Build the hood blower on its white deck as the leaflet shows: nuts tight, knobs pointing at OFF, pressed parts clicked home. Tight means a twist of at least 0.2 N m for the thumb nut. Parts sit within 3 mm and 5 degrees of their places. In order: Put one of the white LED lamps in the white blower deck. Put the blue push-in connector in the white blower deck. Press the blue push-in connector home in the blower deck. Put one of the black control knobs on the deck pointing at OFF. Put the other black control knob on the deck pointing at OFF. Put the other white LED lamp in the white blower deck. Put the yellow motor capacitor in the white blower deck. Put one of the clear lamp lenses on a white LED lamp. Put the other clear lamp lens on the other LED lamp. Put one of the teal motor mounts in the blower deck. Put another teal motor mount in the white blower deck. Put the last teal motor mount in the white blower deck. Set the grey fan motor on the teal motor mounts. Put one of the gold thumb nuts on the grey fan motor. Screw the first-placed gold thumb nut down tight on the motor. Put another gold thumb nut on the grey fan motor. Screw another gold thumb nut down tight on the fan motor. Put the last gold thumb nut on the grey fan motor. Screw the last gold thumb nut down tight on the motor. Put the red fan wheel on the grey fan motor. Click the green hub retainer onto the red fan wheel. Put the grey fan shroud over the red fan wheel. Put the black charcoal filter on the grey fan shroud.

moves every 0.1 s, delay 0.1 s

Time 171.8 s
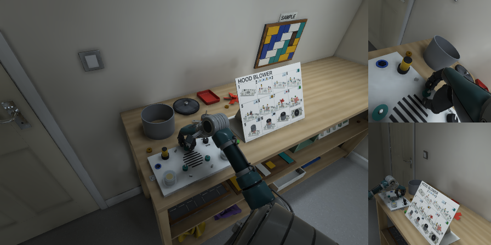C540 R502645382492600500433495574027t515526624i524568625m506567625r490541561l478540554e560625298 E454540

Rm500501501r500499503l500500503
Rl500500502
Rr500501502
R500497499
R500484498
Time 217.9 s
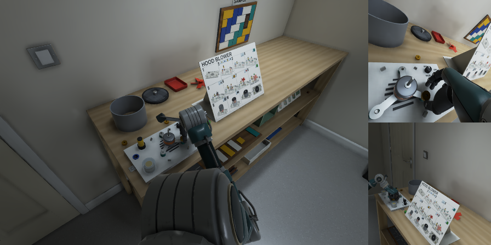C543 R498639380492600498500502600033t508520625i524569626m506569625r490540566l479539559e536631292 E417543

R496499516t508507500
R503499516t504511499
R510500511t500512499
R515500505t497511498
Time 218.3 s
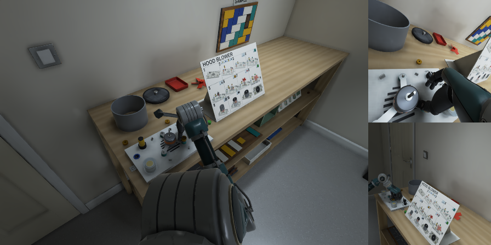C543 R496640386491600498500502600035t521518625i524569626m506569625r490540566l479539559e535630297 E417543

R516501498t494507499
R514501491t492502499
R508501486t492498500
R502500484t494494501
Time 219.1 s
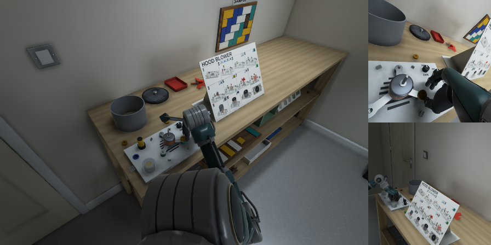C543 R501640380492600499500501600026t509527623i524569626m506569625r490540566l479539559e537631291 E417543

R486498508t506498501
R490499513t508503500
R496499516t508508500
R503499516t505512499
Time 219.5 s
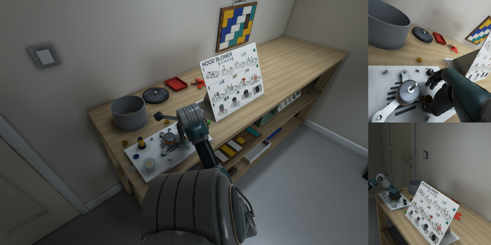C543 R496640383492600498500502600039t513514625i524569626m506569625r490540566l479539559e535631295 E417543

R510500512t501514499
R515500506t497512498
R516501498t494508499
R514501491t493502499
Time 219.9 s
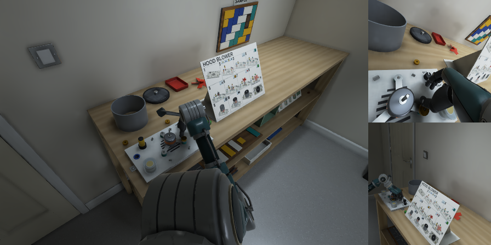C543 R499640387491600498500502600025t522528624i524569626m506569625r490540566l479539559e535630297 E417543

R508500486t495499500
R501500484t497496501
R494499483t498494501
R489498482t500492501
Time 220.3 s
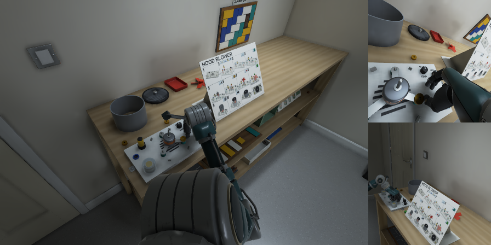C543 R502640383491600499500501600021t513533623i524569626m506569625r490540566l479539559e537630292 E417543

R488498486t502494501
Rt504495501
Rt502499501
R500499500
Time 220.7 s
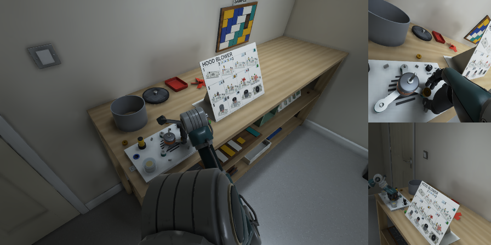C543 R499640378491600499500501600028t513525624i524569626m506569625r490540566l479539559e536632289 E417543

Rt501501500
hold
hold
R499500503
R498500507
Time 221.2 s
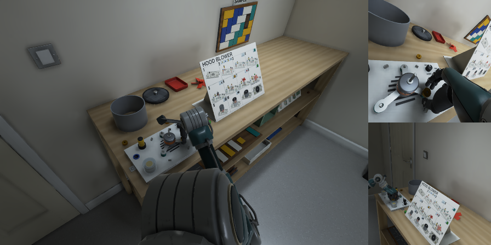C543 R499640378491600499500501600029t515525625i524569626m506569625r490540566l479539559e536631289 E417543

R493500508
R489499508
R489499511t501505499
R493499515t501508499
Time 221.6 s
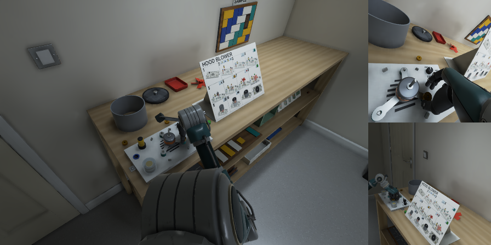C543 R497640381492600498500502600035t514519625i524569626m506569625r490540566l479539559e535631293 E417543

R501499516t500511499
R509500514t498511498
R515501507t497509498
R516501500t496504499
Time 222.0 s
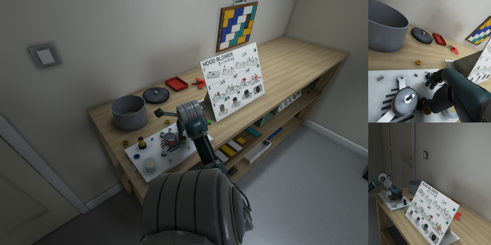C543 R497640387492600498500502600026t518527624i524569626m506569625r490540566l479539559e534630297 E417543

R514501492t499498501
R510500488t500495501e509500489
R503500485e507501489
R497499483t501495501
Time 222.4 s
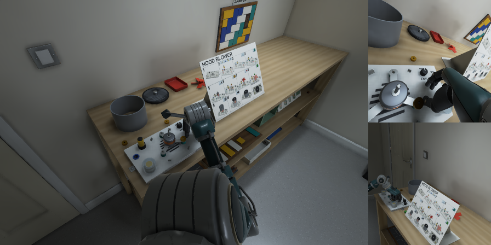C543 R502640386491600499500501600023t514530624i524569626m506569625r490540566l479539559e537630294 E417543

R491499482t501495501
R487498483t502495501
R489498490t503497500
Rt501500500
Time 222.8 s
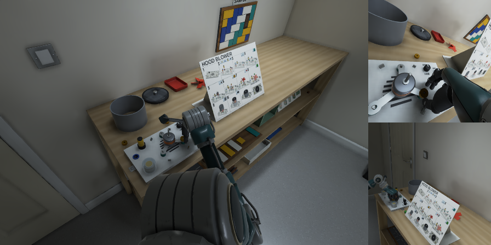C543 R500640378491600499500501600029t515524625i524569626m506569625r490540566l479539559e537631289 E417543

R499500499t500501500
Rt500502500
Ri500499500
R499500499500501500500t500506499i499496499m500498499r500500499
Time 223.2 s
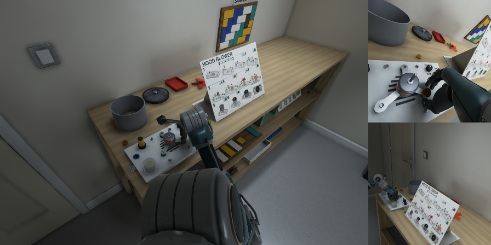C543 R499640377491600499500501600029t515525625i524569626m506569625r490540566l479539559e537631289 E417543

R499501500500498500500t500501500i500499500m500499500r499500500
R499501500502480500500
R500500499504461500500r500500501
R501499499504452500500
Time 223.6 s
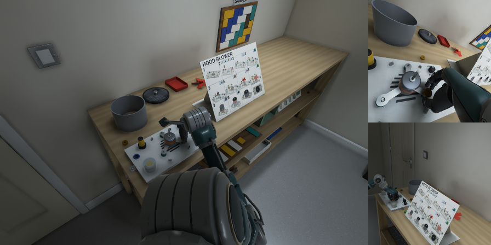C543 R499640378492600498481500598026t515526624i524567626m506568625r490540566l479539559e540630289 E417543

R501499499504454501500
R500499500503470501500
hold
hold
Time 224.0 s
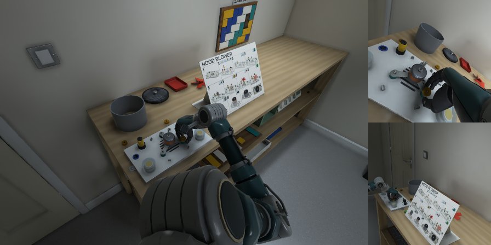C543 R499640378492600498435496576026t515526625i524568626m506568625r490540566l479539559e552621292 E417543

hold
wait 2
R499499497t500502500i500499500
R499499496t500510498i499495499m500496499r500500498l500500499
Rt500503500i500497500m500498500r500500499l500500501
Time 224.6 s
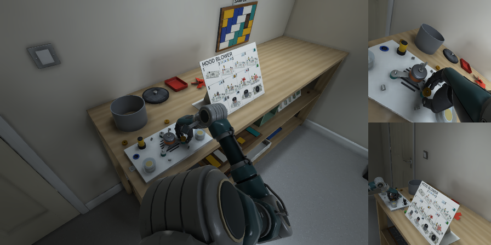C543 R499640377492600499435496575026t515526625i524567626m506568625r490540566l479539559e552621291 E417543

R500500498t500504500i500495500m500493500
Rt500505499i500497499m500497499l500500501
Rt502520493i498490497m500491496r500501498l500500498
Rt504533484i497483493m499484492r500500497
R499500498500501500500t504535483i497481493m499482492l501500497
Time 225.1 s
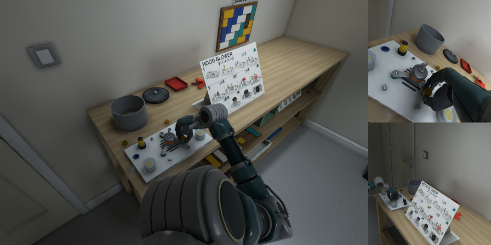C543 R500640377492600499435495575017t515533624i524564625m506565625r490540565l479539559e553621291 E417543

R499499499500508500500t504534483i497480492m499481491r500500497l501501497
R499499499499515500500r500500497
R498499499498519500500m500483492l500500498
R498499499498519500500i496480492r500500497l500500498
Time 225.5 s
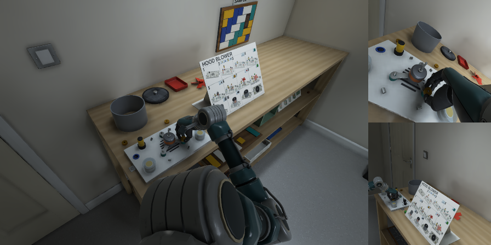C543 R499640377491600499443496582013t515535623i525564625m505563624r490540561l479540556e551623289 E417543

R499499499499519500500
R499499499499519499500r500501497l500501498
R499499499498519499500
R499499500498519500500l500501498
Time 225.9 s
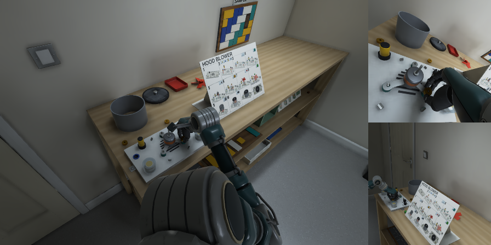C543 R499640377491600499468498595013t515535623i524563625m505563624r490540558l479540553e546627288 E417543

R499499500498519500500r499501499
R499499499499519500500
R499499500499519499500
R499499500498518499500m500484493r500502499
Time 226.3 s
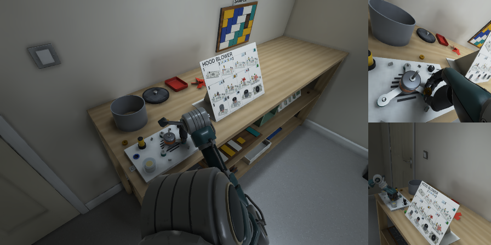C543 R499640377491600499496501600014t515534623i524563625m505563624r490541557l478541552e540630288 E417543

R499499500498518500500
R499499500498519500500
R499499500498519500500
R499499500498519500500
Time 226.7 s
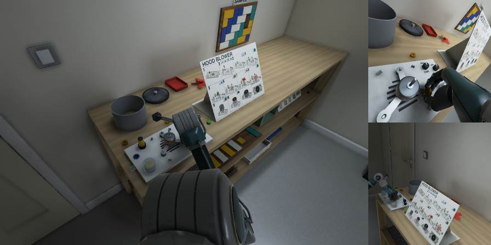C543 R499640377491600499523503597014t515534624i524563625m506563624r490543556l478541551e532633291 E417543

R499499500498519500500
R499499500498518500500
R499499500498518500500t506535482
R499499500498517500500
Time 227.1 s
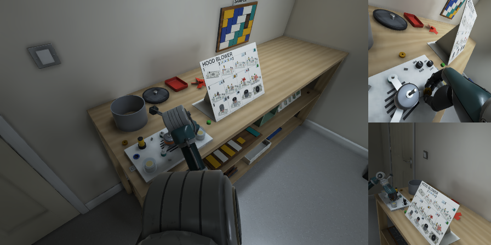C543 R498640377491600499549505587014t514534624i524562625m506563624r490543556l478541551e525634294 E417543

R499499500498511500500
R499499500499504500500
hold
hold
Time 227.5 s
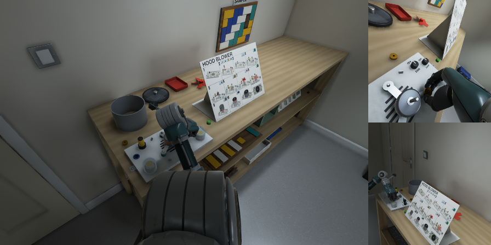C543 R498640377492600499563506577014t514534624i524562625m506563624r490543556l478541551e520635296 E417543

R501500501t503519493i498490497m500492497
R502500501500497500500t499500500i500499500m500499500
R502500501501480500500t500499500i500501500m500501500
R502500500503461500500i500502500m500502500
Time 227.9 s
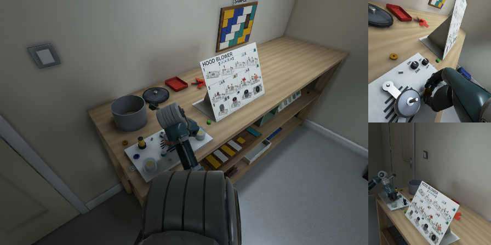C543 R499640378492600499560506580017t513531624i524562625m505563624r490543556l478541551e520635296 E417543

R502500499504452500500t501501499i500503500m500503500
R501500499504451501500t499501499i500503500m500503500e546486486
R501499499505450501500i500501500m500501500
R501499499505450501500i500499500m500498500
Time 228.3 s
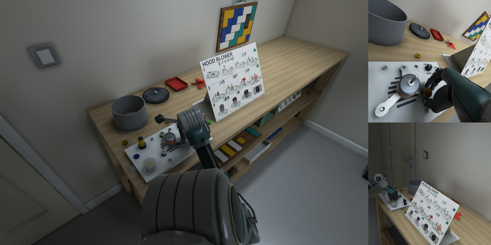C543 R499640378492600498497502600022t514528624i524565625m505566624r490543556l478541551e536631290 E417543

R500500499504450501500t499502499i500499500
R499499499504454501500e529478511
R499498500503471502500
R499499499502489501500
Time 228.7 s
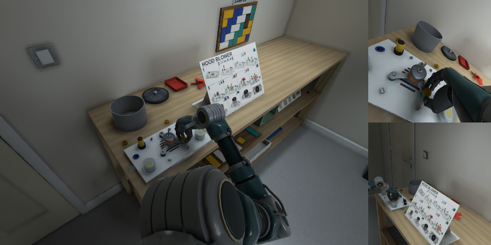C543 R499640378492600498435496576020t513529623i524565625m505564624r490543556l478541551e552622291 E417543

hold
Rt502498501i500499501m501500501r500497510l501498508
Rt502502500i499499500m501500500
Rt503515496i498493498m500494498r500499506l501499505
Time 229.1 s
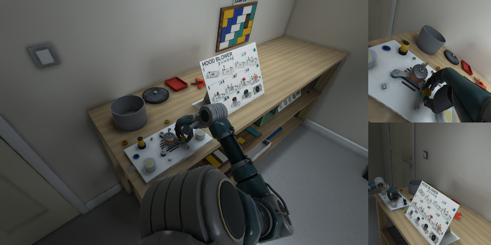C543 R499640378492600499432495573021t514528624i524565625m506564625r490541561l479540555e553621292 E417543

Rt503527490i498487495m499488495r500501498l500501498
R499499500499503500500t504529489i498485495m499487495r500500497
R499499500498523500500t504528489i498485495r500500497
R498499499496544500500i498484495r500500497l500501498e474520491
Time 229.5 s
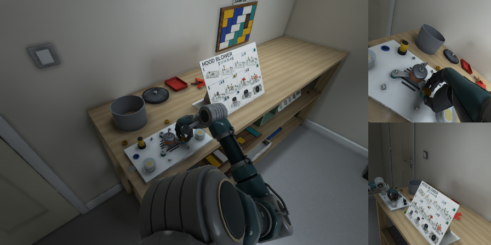C543 R499640378492600498436496577014t514532623i524563625m505560623r490541562l479540556e553621292 E417543

R498499499496555500500t504529488i498485495l500501498
R498500500495558499500r500501497l500501498
R499500500495558499500t506527489i497487495r500501497l500501498
R499499500496554499500t505520493i498491497m500493497r500500498
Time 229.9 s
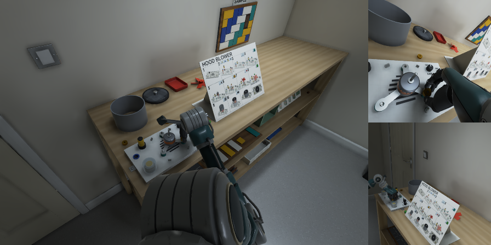C543 R499640378491600498509503600014t512532624i524561625m505560624r490541558l478541553e539630290 E417543

R499499500497536499500t502507498i499497499m500498499r500499501l500500501
R500499500499512500500t501500500i501501500m500501500
R500500499501481500500t502500500i501502500m500501500
R500500499504457500500t503500500i500503500m500502500
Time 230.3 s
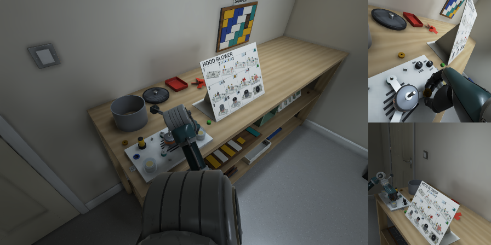C543 R499640378491600499544505590018t510529624i524562625m505562624r490541559l478542554e526634294 E417543

R501499499505446500500t502499499i500503500m500502500
R501499499505443500500
R500500499505443501500
R500499499505447502500t502498501i499499501m501500501r500500507l501497506
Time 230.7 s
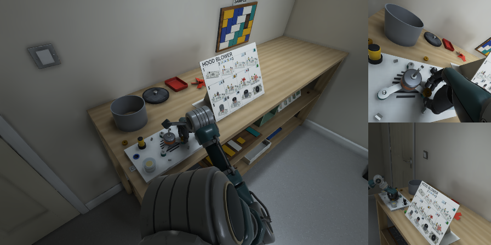C543 R499640378493600498468500595022t513528623i524565625m505564624r490541559l478542554e544628290 E417543

R500498499504465502500i499497500m501498501
R499499499502489501500t502498501i499496500
R499500499498519500500t502511498i499496499m500497499r500500501l500501500
R499500498496543499500t503523493i499491497m500493496r500500497l501500498e474521492
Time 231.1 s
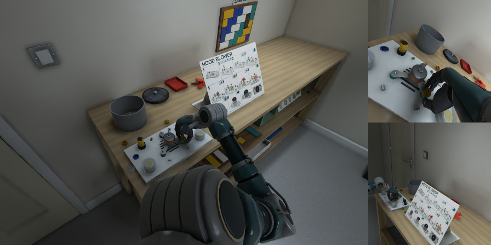C543 R499640378492600499437496577022t514526624i524564625m506562625r490540566l479539560e554620292 E417543

R499499498496555500500t504531488i498486495m499489494l501500497
R498499499496558500500t504527490i498486495r500500497l501500497
R499499500495558499500t507527489i497485494m499486494r500500497
R499499501495554499500t507520493i498488496m500490496r500500498
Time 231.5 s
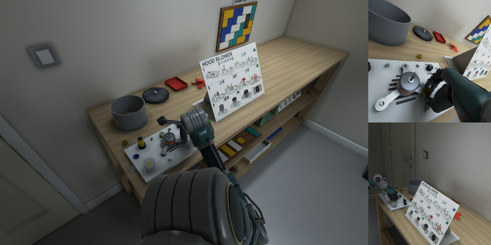C543 R499640377491600499509502600012t509533623i524562625m505560623r490540562l479539556e540630289 E417543

R499498501497536499500t504506498i499496499m501498500r500500501l500500501
R499498500499512499500t503500500i500500501m500502501
R499499500501481499500t505500500i499502500m500502500
R499499499503459500500t505500500i499502500m500503500
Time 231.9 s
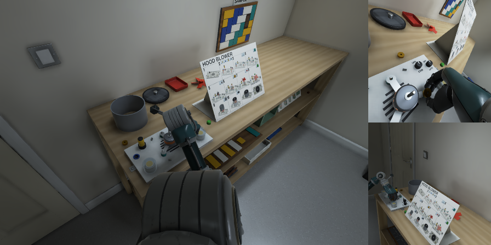C543 R499640378492600499545505589016t506531623i525562625m505561624r490540563l479539557e527634294 E417543

R500499499504460500500t504500500i500502500m500503500e537488488
R500499499503472501500i500502500m500503500
R499499499502480501500t501500500m500501500
R499499500502482500500t501500500
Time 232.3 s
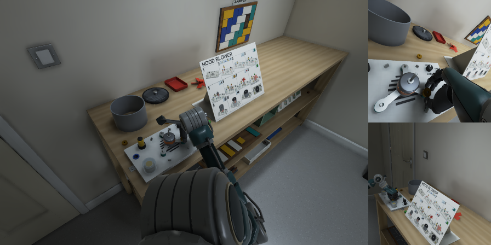C543 R499640378492600498496501600020t511529623i524565625m505564624r490540563l479539557e540630290 E417543

R500500499502481500500
R500500499502478500500
R500500499503466500500t501502499
R499500499504456501500t500501499
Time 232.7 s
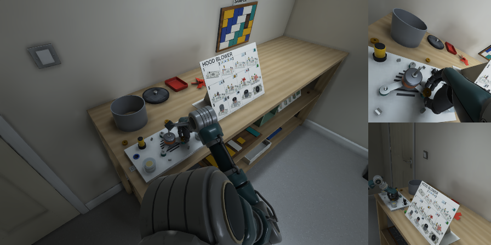C543 R499640378492600499465499594021t511529623i524565625m505564624r490540563l479539557e547626289 E417543

R500499500503469501500
Rt499502500
Rt499501500
R498500498500500500500
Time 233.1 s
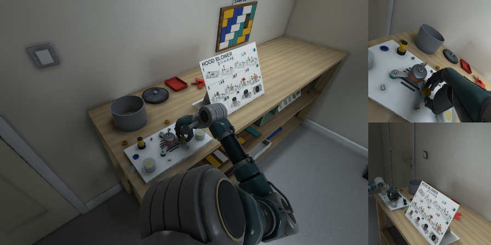C543 R499640378492600499434495575020t511530622i524565625m506564624r490540563l479539557e555619292 E417543

R499500499
hold
hold
Rt501500500
R498499499
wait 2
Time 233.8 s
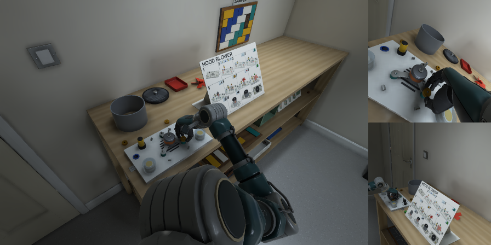C543 R499640378492600499434495575020t511529623i524565625m506564624r490540563l479539557e555619292 E417543

Rt501501501
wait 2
R499500498t504499501i500501500m501503501r500500503l500500503
R500500497t505507499i499497499m501499500r500500502l500500502
R500500497t505519494i498491498m500493498r500501499l500500499
Rt505531487i498485495m499486494r500500497
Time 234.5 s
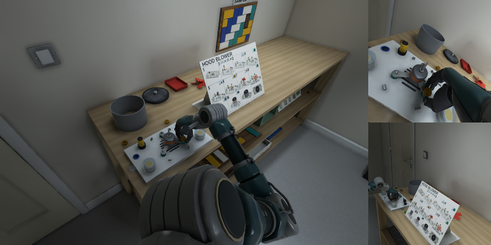C543 R499640377492600499434495575019t514531624i524565625m506565624r490540565l479539559e555619292 E417543

Rt504530487i498484495m499486494
R498499499500502500500t505530487i498483494m500485494r499500497l501501498
R498499499499508500500t505531486i497482494m500484494l501501498
R498499499499515500500r500500497l501501498
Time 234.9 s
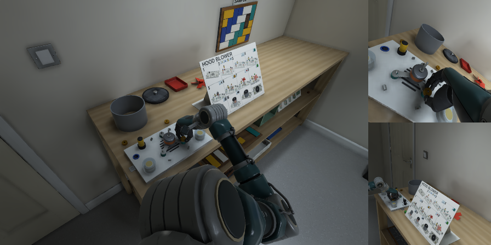C543 R499640377492600499436495577015t513533623i524563625m506563624r490540561l479540556e555619291 E417543

R498499498499519500500t506529488i497486495m499486494r500501497l500500498
R499500499498519500500t508532485i497484494m499484493l500500498
R499500499498519499500t509534484m498482492r500501497l500500498
R500500499498519499500t508530487i498487495m498484493l500501498
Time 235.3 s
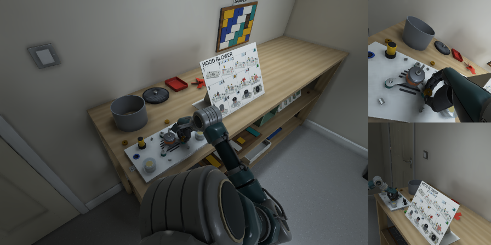C543 R499640377491600499458498591015t512533623i523561625m507564625r490541558l479540553e552623289 E417543

R500500500499519500500t508533484i498485494m499481491r500501498
R500499500499519500500t509534483i498484494l500501499
R500499500499514500500r499502499l500501499
R499499500499509499500
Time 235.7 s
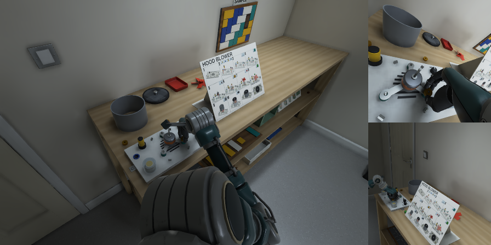C543 R499640377491600499484499599013t510534623i525560624m507564625r490542556l478541551e546627289 E417543

R499499499499507499500
R500499499499507500500t513534483m498481490
R500499499500506500500
R500499499500506500500
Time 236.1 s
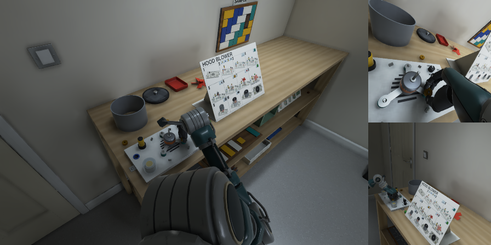C543 R499640377491600499493501600012t509534623i525559624m507564625r490543555l478542551e543628289 E417543

R500499500499507500500t515534483
R500499500499507500500
R500499500499507500500
R500499500499507500500
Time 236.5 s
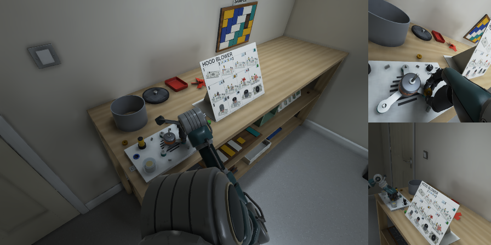C543 R498640377491600499503501600012t509534623i525559624m506564624r489543555l478542551e541629290 E417543

R500499500500507500500t516534483i495485494
R500499499500506499500
R500499499499506499500
R500500499500500500500
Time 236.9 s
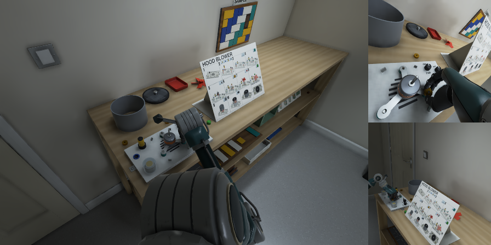C543 R498640377492600499512502599013t511534623i524560625m506564624r489543555l478542551e539630290 E417543

hold
Rt516535482i496484493
hold
hold
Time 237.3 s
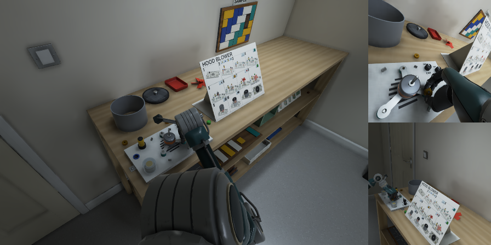C543 R498640377491600499510502599013t513533623i524560625m505564624r489543555l478542551e538630290 E417543

R500499499500498500500t513532485i497485493m500483492
R500499499500497500500t505515495i499493497m500492497
R500500499500498500500t499500500i500499500m500500501
Rt498499500i500501500m500501500
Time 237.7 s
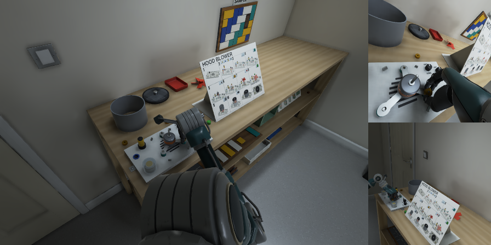C543 R498640377491600499507502600014t514533624i525561624m505564624r489543555l478542551e539630290 E417543

Rt499499499i499502500m500502499
Rt500499499i499502500m500502499
Rt500497500i499503500m500504500
Rt501493501i500506500m501506501r500498504l501498503
